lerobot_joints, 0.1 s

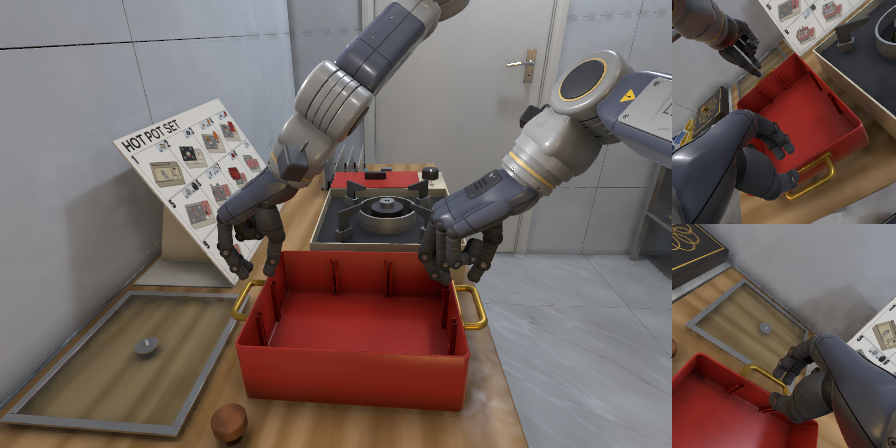R joints 18 75 -111 63 44 -51 81, 633 -105 121, 0 0 -100, 99 -17 0, 17, tips 15 31 125, 24 63 126, 6 63 125, -10 41 66, -22 39 60. L joints 14 35 -94 99 0 -85 75, 373 -60 121, 0 0 -100, -99 17 0, 20, tips 15 -29 125, 24 -64 126, 7 -64 125, -10 -40 66, -21 -39 60. Torso joints 708. Base. Camera 532 359 399, -2 -90 -43, -100 4 -5
{"right_j1.pos": 17.9, "right_j2.pos": 74.9, "right_j3.pos": -111.3, "right_j4.pos": 62.8, "right_j5.pos": 44.0, "right_j6.pos": -51.2, "right_j7.pos": 81.3, "right_grip.pos": 17, "right_thumb_x.pos": 15.5, "right_thumb_y.pos": 31.0, "right_thumb_z.pos": 124.7, "right_index_x.pos": 24.2, "right_index_y.pos": 62.8, "right_index_z.pos": 125.9, "right_middle_x.pos": 6.0, "right_middle_y.pos": 62.6, "right_middle_z.pos": 125.3, "right_ring_x.pos": -10.1, "right_ring_y.pos": 40.6, "right_ring_z.pos": 65.9, "right_little_x.pos": -21.6, "right_little_y.pos": 38.7, "right_little_z.pos": 59.9, "left_j1.pos": 13.8, "left_j2.pos": 35.3, "left_j3.pos": -93.8, "left_j4.pos": 99.2, "left_j5.pos": -0.5, "left_j6.pos": -85.2, "left_j7.pos": 74.7, "left_grip.pos": 21, "left_thumb_x.pos": 15.2, "left_thumb_y.pos": -29.4, "left_thumb_z.pos": 124.5, "left_index_x.pos": 23.7, "left_index_y.pos": -64.0, "left_index_z.pos": 125.8, "left_middle_x.pos": 6.5, "left_middle_y.pos": -64.3, "left_middle_z.pos": 125.2, "left_ring_x.pos": -9.9, "left_ring_y.pos": -40.2, "left_ring_z.pos": 65.9, "left_little_x.pos": -21.1, "left_little_y.pos": -39.0, "left_little_z.pos": 60.1, "t1.pos": 708.4, "forward.pos": 0.0, "left.pos": 0.0, "turn_left.pos": 0.0}

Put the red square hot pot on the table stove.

{"right_j1.pos": 17.9, "right_j2.pos": 75.0, "right_j3.pos": -111.3, "right_j4.pos": 63.0, "right_j5.pos": 44.0, "right_j6.pos": -51.3, "right_j7.pos": 81.3, "right_grip.pos": 17, "right_thumb_x.pos": 15.5, "right_thumb_y.pos": 30.9, "right_thumb_z.pos": 124.7, "right_index_x.pos": 24.2, "right_index_y.pos": 62.9, "right_index_z.pos": 125.9, "right_middle_x.pos": 6.0, "right_middle_y.pos": 62.5, "right_middle_z.pos": 125.3, "right_ring_x.pos": -10.1, "right_ring_y.pos": 40.8, "right_ring_z.pos": 66.0, "right_little_x.pos": -21.4, "right_little_y.pos": 38.6, "right_little_z.pos": 60.0, "left_j1.pos": 13.8, "left_j2.pos": 35.3, "left_j3.pos": -93.8, "left_j4.pos": 99.3, "left_j5.pos": -0.5, "left_j6.pos": -85.3, "left_j7.pos": 74.7, "left_grip.pos": 15, "left_thumb_x.pos": 15.2, "left_thumb_y.pos": -31.7, "left_thumb_z.pos": 124.0, "left_index_x.pos": 23.7, "left_index_y.pos": -60.9, "left_index_z.pos": 125.2, "left_middle_x.pos": 6.5, "left_middle_y.pos": -62.9, "left_middle_z.pos": 124.8, "left_ring_x.pos": -9.9, "left_ring_y.pos": -40.2, "left_ring_z.pos": 66.5, "left_little_x.pos": -21.1, "left_little_y.pos": -39.0, "left_little_z.pos": 59.1, "t1.pos": 708.4, "forward.pos": -0.1, "left.pos": -0.1, "turn_left.pos": 0.0}
